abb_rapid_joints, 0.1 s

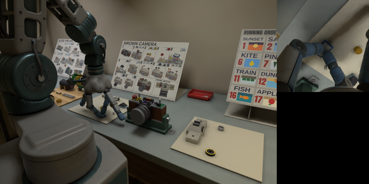R joints -81 73 5 140 0 36 7, 339 197 29, 0 0 -100, 100 0 0, 4, tips 0 -11 158, 114 0 146, 0 12 158, -114 0 147. Torso joints 532. Base. Camera -90 -313 350, 75 56 -35, 59 -81 -3
MoveAbsJ [-80.7,73.0,4.9,139.5,0.1,35.6,7.4], vmax, fine, tool0;
g_MoveTo 4.2;
Set_thumb [0.0,-11.0,157.5];
Set_index [114.4,0.0,146.4];
Set_middle [0.0,12.2,158.1];
Set_ring [-113.6,0.0,147.0];
Set_torso [532.1];
Set_base [0.0,0.0,0.0];

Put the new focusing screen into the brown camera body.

g_MoveTo 0.0;
Set_thumb [0.0,0.8,150.8];
Set_index [109.4,0.0,149.8];
Set_middle [0.0,-6.9,146.3];
Set_ring [-110.0,0.0,149.2];
Set_base [-0.1,0.0,0.0];
